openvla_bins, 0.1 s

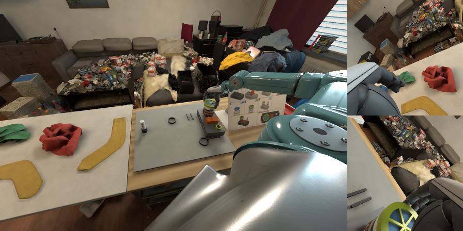R 224 -76 707, 1 71 71, -53 -60 60, 71, tips 15 4 124, 21 90 126, 4 91 125. L -456 10 87, 0 71 70, 67 52 -53, 96, tips 15 12 123, 21 -106 124, 4 -106 125. Head -42 45. Camera 594, 0 -71 -70

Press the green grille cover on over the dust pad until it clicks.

128 128 128 128 128 128 148 127 115 131 128 136 129 128 133 129 128 128 128 128 128 128 255 128 128 128 128 128 128 128 128 128 128 128
